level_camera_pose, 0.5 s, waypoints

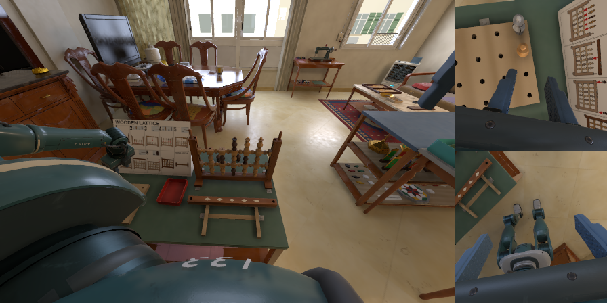R 305 71 156, 0 100 0, 86 0 -51, 110. L -479 502 471, -39 91 16, 40 1 92, 38. Base. Head 31 41. Camera 662, 0 65 76, 100 0 0
R576518289500600500586500449110 L380625368461591516540501592038 B500500500 E500500

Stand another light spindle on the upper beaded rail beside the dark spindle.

L370644368458590506515501599038
